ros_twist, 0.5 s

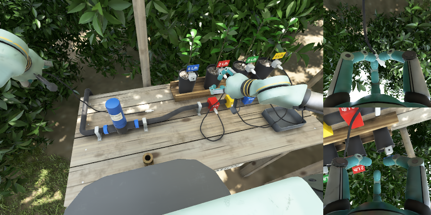R 508 -364 204, 81 14 -57, 32 71 63, 31, tips 0 -23 132, 21 12 133, -20 12 132. L 604 308 326, 71 32 -62, -70 39 -60, 6, tips 0 13 131, 8 -7 131, -3 -9 131. Base. Camera 99 -19 636, 61 -14 -78, -23 -97 0

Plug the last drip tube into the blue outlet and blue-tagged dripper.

right_twist: {linear: {x: 0.020, y: 0.070, z: -0.019}, angular: {x: 0.01, y: 0.26, z: -0.20}}
right_gripper: {position: 0.031}
right_thumb: {thumb_x: 0.000, thumb_y: 0.000, thumb_z: 0.000}
right_index: {index_x: 0.000, index_y: 0.000, index_z: 0.000}
right_middle: {middle_x: 0.000, middle_y: 0.000, middle_z: 0.000}
left_twist: {linear: {x: 0.000, y: 0.000, z: 0.000}, angular: {x: 0.00, y: 0.00, z: 0.00}}
left_gripper: {position: 0.000}
left_thumb: {thumb_x: 0.000, thumb_y: 0.000, thumb_z: 0.000}
left_index: {index_x: 0.000, index_y: 0.000, index_z: 0.000}
left_middle: {middle_x: 0.000, middle_y: 0.000, middle_z: 0.000}
cmd_vel: {linear: {x: 0.000, y: 0.000}, angular: {z: 0.000}}
